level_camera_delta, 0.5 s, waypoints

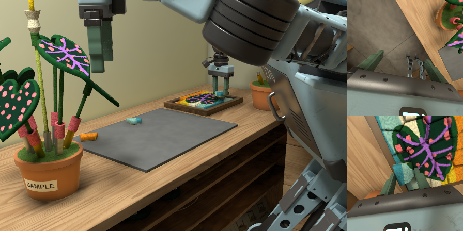R 204 396 1662, -1 100 0, -69 0 73, 49. L -126 97 664, 1 100 1, -4 -1 100, 110. Base. Camera 470, 0 29 96, 100 2 0

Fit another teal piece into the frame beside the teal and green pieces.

R527510527501485500498 L500501500499500501500 B500500500
